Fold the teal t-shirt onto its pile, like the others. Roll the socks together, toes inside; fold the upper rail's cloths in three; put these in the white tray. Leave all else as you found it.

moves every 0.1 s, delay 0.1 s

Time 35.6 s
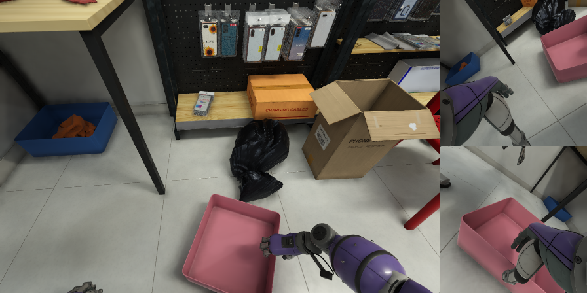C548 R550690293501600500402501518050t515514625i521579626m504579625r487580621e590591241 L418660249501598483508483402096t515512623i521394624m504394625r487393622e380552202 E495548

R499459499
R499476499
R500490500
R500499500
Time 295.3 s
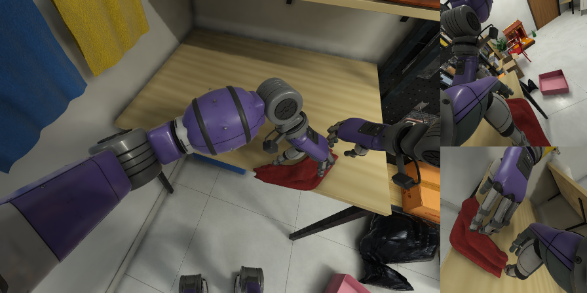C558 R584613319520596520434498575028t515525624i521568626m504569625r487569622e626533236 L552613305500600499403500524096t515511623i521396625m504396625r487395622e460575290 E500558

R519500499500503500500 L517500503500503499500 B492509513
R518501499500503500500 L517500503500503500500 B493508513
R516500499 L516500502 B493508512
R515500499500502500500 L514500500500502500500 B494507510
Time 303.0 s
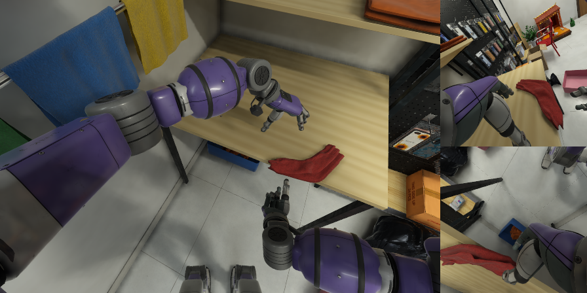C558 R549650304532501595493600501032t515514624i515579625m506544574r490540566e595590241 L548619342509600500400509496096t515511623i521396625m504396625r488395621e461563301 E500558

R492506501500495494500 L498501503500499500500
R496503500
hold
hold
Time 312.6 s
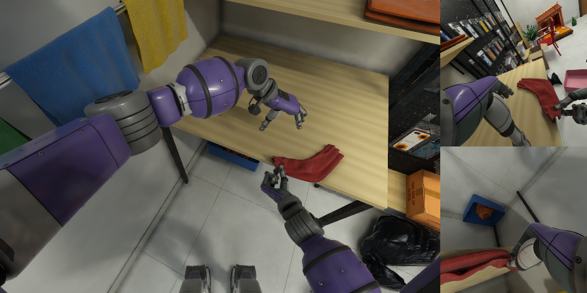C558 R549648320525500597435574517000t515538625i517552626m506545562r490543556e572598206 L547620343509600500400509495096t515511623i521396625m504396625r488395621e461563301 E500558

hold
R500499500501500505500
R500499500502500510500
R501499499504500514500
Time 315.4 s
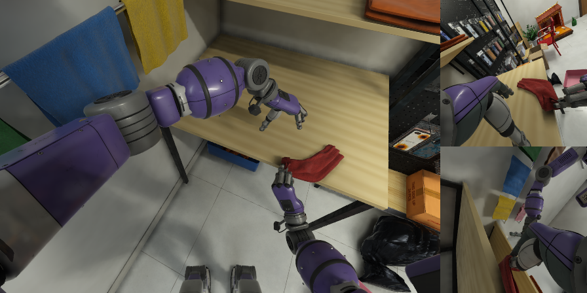C558 R552644318523500597437424515000t513538625i517552626m506545562r490543556e566603223 L547619343509600500400509495096t515511623i521396625m504396625r488395621e461563301 E500558

R502499500504500518500
R502500499504500518500
R502499499505500518500
R502499499505500518500
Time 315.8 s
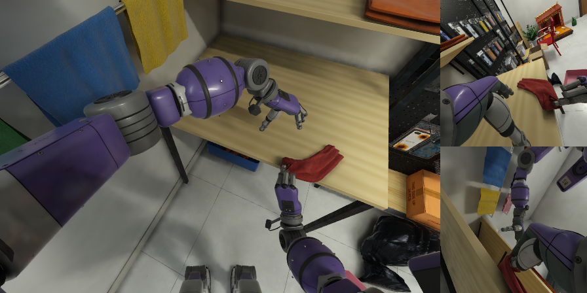C558 R553644318523500597459409510000t513538625i517552626m506545562r490543556e561605228 L547619343509600500400509495096t515511623i521396625m504396625r488395621e461563301 E500558

R502499500505500519500
R502499500504500519500
R502500499504500518500
R503500499504500518500
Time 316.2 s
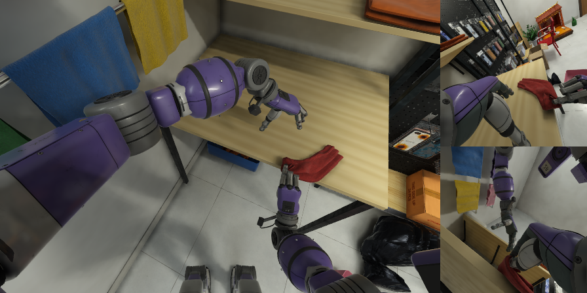C558 R554644318523500597485401503000t512538625i517552626m506545562r490543556e556606233 L547619343509600500400509495096t515511623i521396625m504396625r488395621e461563301 E500558

R502499500504500518500
R502499499504500519500
R502500499505500519500
R503500499505501519500
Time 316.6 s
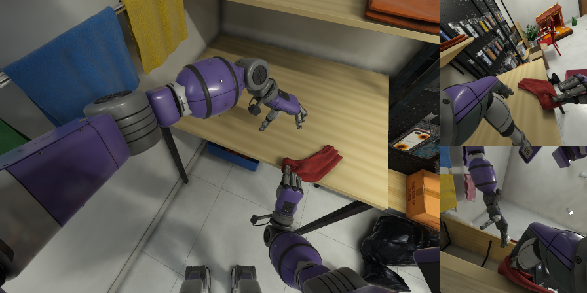C558 R555643317522500598512401497000t512538625i517552626m506545562r490543556e551606236 L547619343509600500400509495096t515511623i521396625m504396625r488395621e461563301 E500558

R502500499504501518500
R502500499503500516500
R502500499503500512500
R502500500501500507500
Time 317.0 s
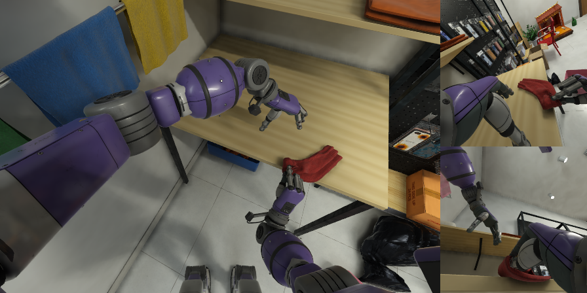C558 R556643317522500597536407492000t512538625i517552626m506545562r490543556e547606237 L547619343509600500400509495096t515511623i521396625m504396625r488395621e461563301 E500558

hold
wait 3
R499500500
hold
R499499500
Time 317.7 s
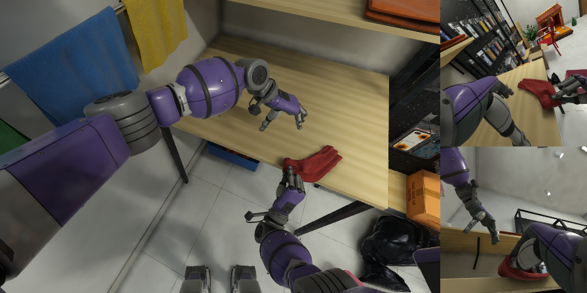C558 R556643317522501597540409491000t512538625i517552626m506545562r490543556e547606236 L547619343509600500400509495096t515511623i521396625m504396625r488395621e461563301 E500558

hold
hold
hold
R501501500501500504500
R501501499502500508500
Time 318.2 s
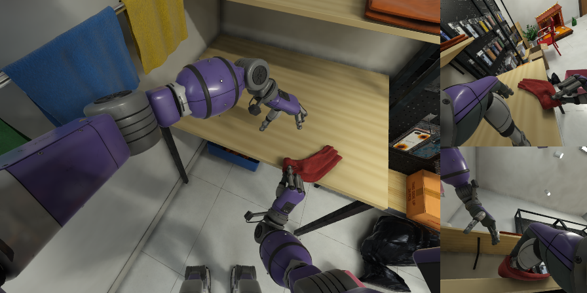C558 R556643317522501597540409491000t512538625i517552626m506545562r490543556e547606235 L547619343509600500400509495096t515511623i521396625m504396625r488395621e461563301 E500558

R502500499503499513500
R502500499504499517500
R503500499504499519500
R503500499504500519500
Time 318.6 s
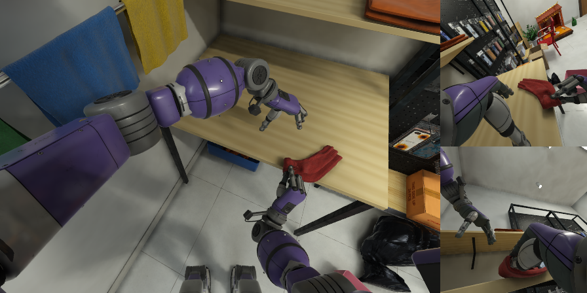C558 R557643317521500598555417488000t512538625i517552626m506545562r490543556e545606234 L547619343509600500400509495096t515511623i521396625m504396625r488395621e461563301 E500558

R503500499504500519500e500500492
R503501498504500519500
R503501499504499519500e506500491 L500500500
R503501498504499518500
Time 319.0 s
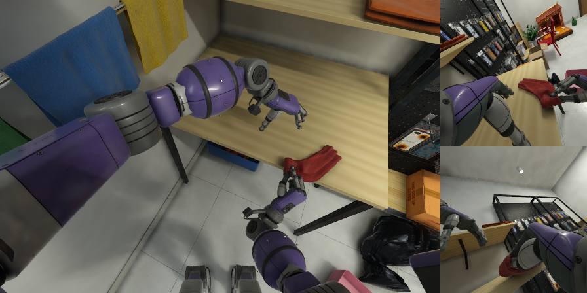C558 R558644316521500598578439484000t511538625i517551626m506545562r490543556e545606229 L547619343509600500400509495096t515511623i521396625m504396625r488395621e461563301 E500558

R503500499504499518500e505500489
R502500499504499519500
R502501499503499519500
R503500499503500518500
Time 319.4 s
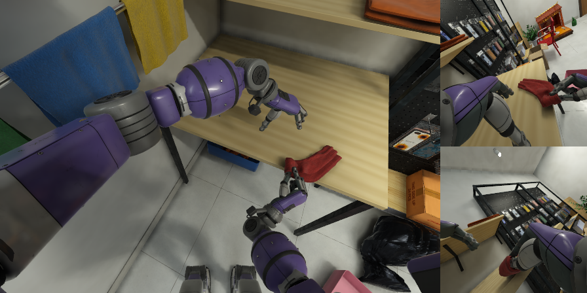C558 R559644316519500598590460483000t511538625i517551626m506545562r490543556e546606225 L547619343509600500400509495096t515511623i521396625m504396625r488395621e461563301 E500558

R503500499503500518500
R502500499504499518500
R502501499504499519500
R503501499503499519500e508498489
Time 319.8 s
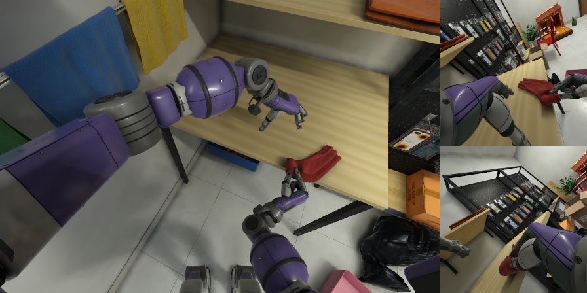C558 R560644316518500598597486482000t511538625i517551626m506545562r490543556e546605220 L547619343509600500400509495096t515511623i521396625m504396625r488395621e461563301 E500558

R503500499503499519500e517498491
R503500499503498518500e523498493
R503501499503498518500e525498495
R503501499503498519500e527497497
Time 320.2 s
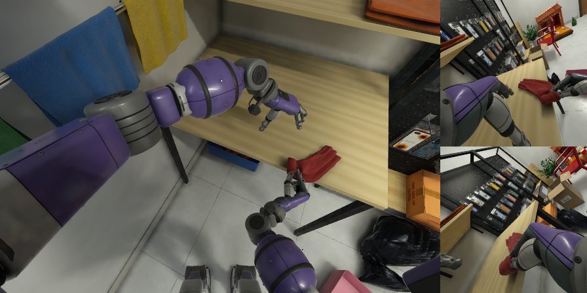C558 R561644315516500599597517484000t510538625i517551626m506545562r490543556e554604216 L547619343509600500400509495096t515511623i521396625m504396625r488395621e461563301 E500558

R503501499503498519500e526496496
R503500499502498519500
R502501499502498519500
R503500499503498519500
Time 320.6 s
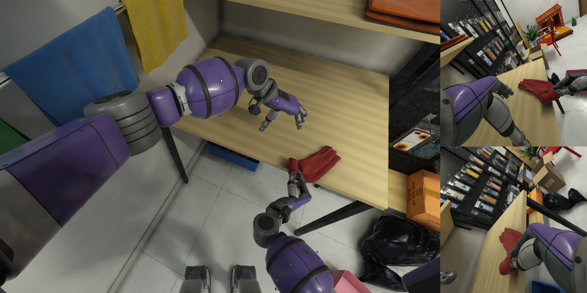C558 R562644314513501599589545488000t510539625i517551626m506545562r490543556e562602212 L547619343509600500400509495096t515511623i521396625m504396625r488395621e461563301 E500558

R503500499502498518500
R503500499502498518500e514494492
R503501499502499519500
R503501499502499519500
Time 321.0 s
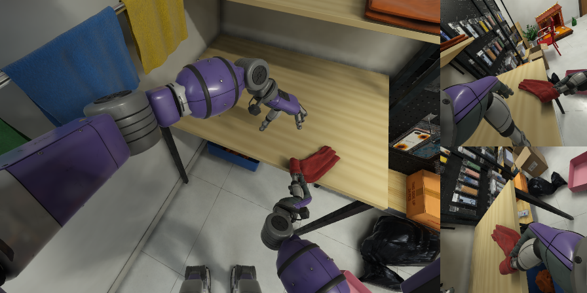C558 R563645314511500599576564492000t510539625i517551626m506545562r490543556e566601210 L547619343509600500400509495096t515511623i521396625m504396625r488395621e461563301 E500558

R502501498502498519500
R502500498502498519500
R503500499501498519500
R503500499501498519500
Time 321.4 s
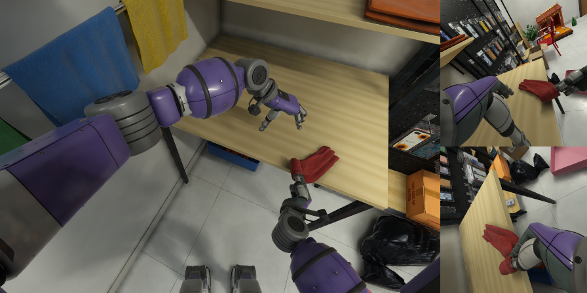C558 R564645314509500600555583495000t510539625i517551625m506545562r490543556e571598206 L547619343509600500400509495096t515511623i521396625m504396625r488395621e461563301 E500558

R503500499501498519500
R502500499501498519500
R502500499501498519500
R502500499501498518500
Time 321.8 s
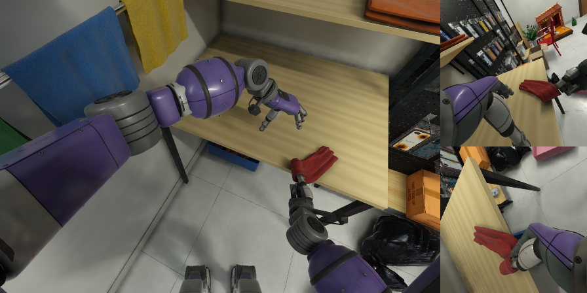C558 R565645313506500600530595498000t510539625i517551625m506545562r490543556e578595204 L547619343509600500400509495096t515511623i521396625m504396625r488395621e461563301 E500558

R502500499501498515500
R502500500501499511500
R501500500500499506500
hold
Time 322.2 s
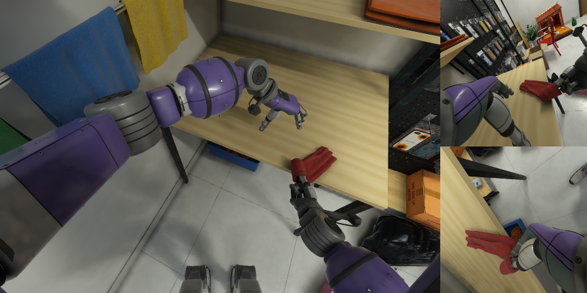C558 R566645313504500600509600500000t510539625i517551625m506545562r490543556e584591203 L547619343509600500400509495096t515511623i521396625m504396625r488395621e461563301 E500558

hold
hold
R500496500501500500500
R501491500
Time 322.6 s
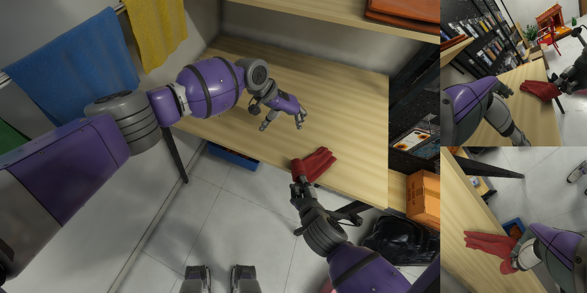C558 R566645313503500600507600499000t510539625i517551625m506545562r490543556e585591204 L547619343509600500400509495096t515511623i521396625m504396625r488395621e461563301 E500558

R501486500502500500500
R501482501503500500500
R501480501503499500500
R502479501503499500500
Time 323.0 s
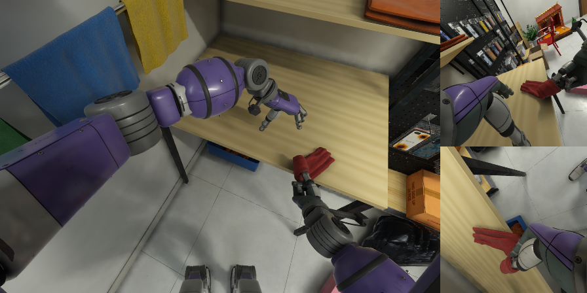C558 R566638313503497600507600503000t510539625i517551625m506545562r490543556e587589202 L547619343509600500400509495096t515511623i521396625m504396625r488395621e461563301 E500558

R502479501503500500500
R501479501504500500500
R501480500504499500500
R501480500503499500500
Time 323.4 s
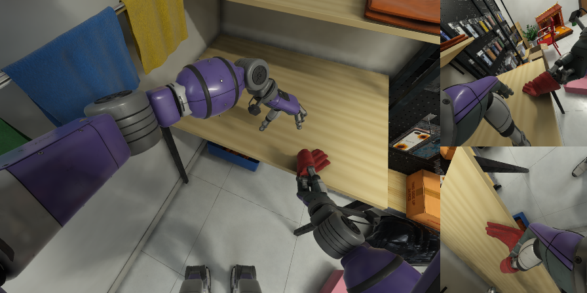C558 R567629314502492600507599507000t510539625i517551625m506545562r490543556e590587201 L547619343509600500400509495096t515511623i521396625m504396625r488395621e461563301 E500558

R501480501503500500500
R501479501503500500500
R501479501503499500500
R502479501503499500500
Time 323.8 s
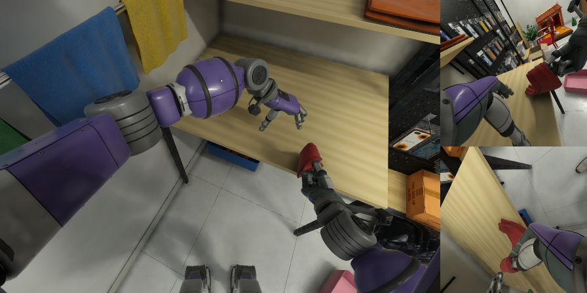C558 R567621314501489599507599511000t510539625i517551625m506545562r490543556e592584200 L547619343509600500400509495096t515511623i521396625m504396625r488395621e461563301 E500558

R502480501504500500500
R501481501504500500500
R500484501
R500488500502499500500
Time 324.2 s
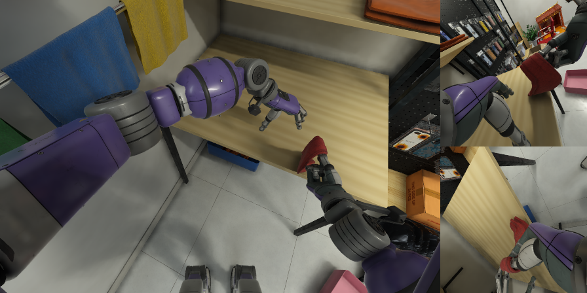C558 R568612314501484599507598516000t509539625i517551625m506545562r490543556e595581199 L547619343509600500400509495096t515511623i521396625m504396625r488395621e461563301 E500558

R501493500
hold
hold
hold
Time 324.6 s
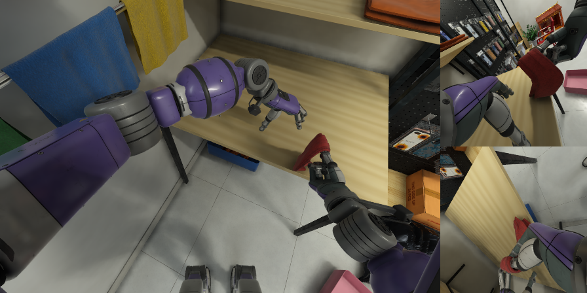C558 R568610314500483598507598517000t509539625i517551625m506545562r490543556e596580199 L547619343509600500400509495096t515511623i521396625m504396625r488395621e461563301 E500558

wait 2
R500500500498500503500e509495506
R499500500496500507500e518489511
R499499501495499512500e526482516
R499499501494498515500e530476519
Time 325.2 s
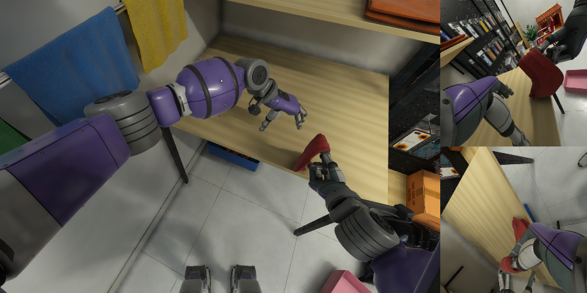C558 R568610314501486599500599514000t509539625i517551625m506545562r490543556e603576203 L547619343509600500400509495096t515511623i521396625m504396625r488395621e461563301 E500558

R499500501492498517500e536468526 L500501500
R499499500492499517500e538460534
R500499500493500517500e535456538
R500499501493500517500e528458535
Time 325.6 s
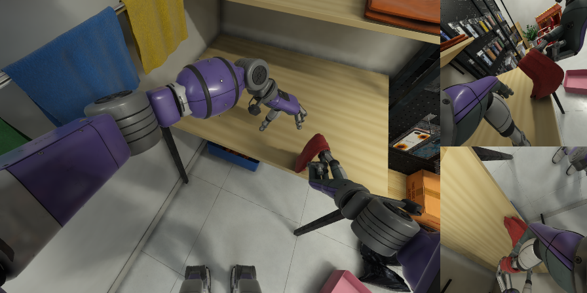C558 R567610314501495600479598505000t509539625i517551625m506545562r490543556e614566212 L547619343509600500400509495096t515511623i521396625m504396625r488395621e461563301 E500558

R500500501493500518500e518466525
R499499500495501518500e511476512
R499500500498501518500e504488501
R499500501500501519500e500497493
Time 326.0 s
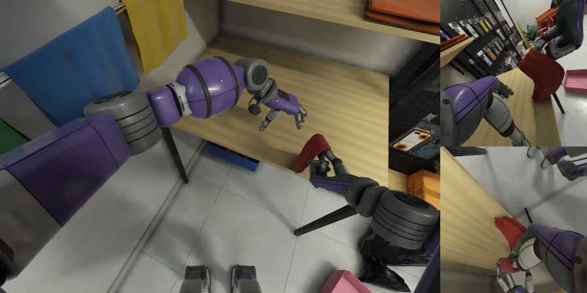C558 R567610314502505600452588496000t509539625i517550625m506545562r490543556e622550222 L547619343509600500400509495096t515511623i521396625m504396625r488395621e461563301 E500558

R500501501500501519500
R500501500500501518500e494509483
R500500500500501519500e492512481
R499500500501501519500
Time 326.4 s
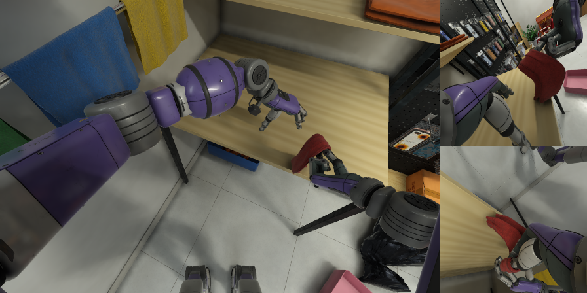C558 R567610315502506600430571497000t509539625i517550625m506545562r490543556e620553215 L547619343509600500400509495096t515511623i521396625m504396625r488395621e461563301 E500558

R500500500501502518500
R500500500501502518500
R499501500501501518500e481524480
R499501500501501518500
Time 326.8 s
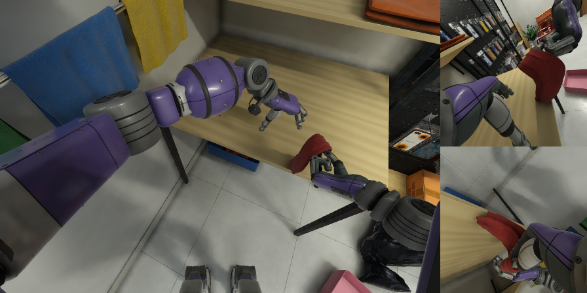C558 R567610314503505600415553499000t508539625i517550625m506545562r490543556e616559208 L547619343509600500400509495096t515511623i521396625m504396625r488395621e461563301 E500558

R499501500500501519500i506468482
R499500501500501519500e477524485
R499500501501502518500
R499501500501502518500t511534484
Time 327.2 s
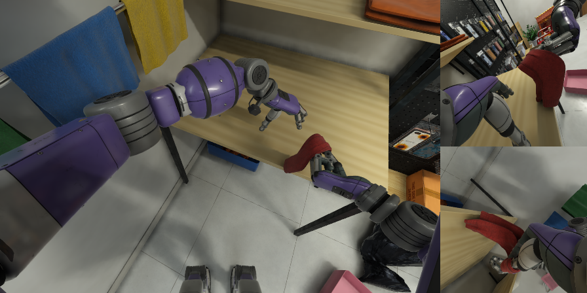C558 R566610315503506600404528501000t508539624i518549625m506545562r490543556e607570201 L547619343509600500400509495096t515511623i521396625m504396625r488395621e461563301 E500558

R499502500501501519500t512534484
R500500501502501518500
R500500501503501518500t510518491i502491493e475521496
R499501500504501518500
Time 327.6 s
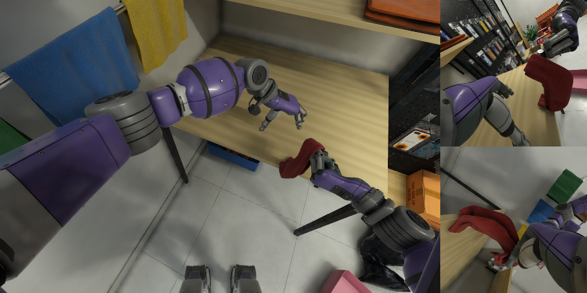C558 R566611315503505600400501503000t508556618i521529616m506546562r490543556e598578199 L547620343509600500400509495096t515511623i521396625m504396625r488395621e461563301 E500558

R499502500505501517500
R499501501505501518500e474520503
R500501501505500518500e472520504
R499501500505500517500
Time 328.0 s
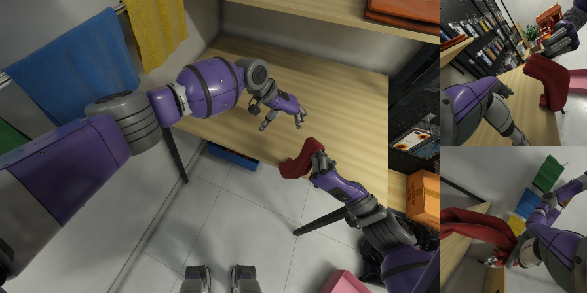C558 R566611315504499600403475504000t508556618i521529615m506547562r490543556e587587199 L547620343509600500400509495096t515511623i521396625m504396625r488395621e461563301 E500558

R499502500505500517500i502493495
R499502501505499518500e479515510
R500501501505499518500e476516511
R500501501505499518500t510516492
